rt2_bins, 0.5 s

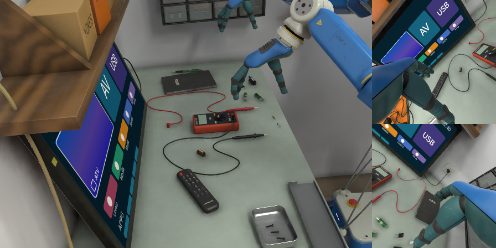R 541 -287 252, 0 1 -100, 100 0 0, 96, tips 15 -12 123, 21 106 124, 4 106 125. L 538 194 247, 0 1 -100, -100 0 0, 96, tips 15 12 123, 21 -106 124, 4 -106 125. Base. Camera 672 1015 689, 6 -84 -54, -100 -1 -9

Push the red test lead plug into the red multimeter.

0 129 132 129 127 128 128 0 128 128 128 128 128 128 128 128 128 129 132 127 127 128 128 0 128 128 128 128 128 128 128 128 128 163 206 135
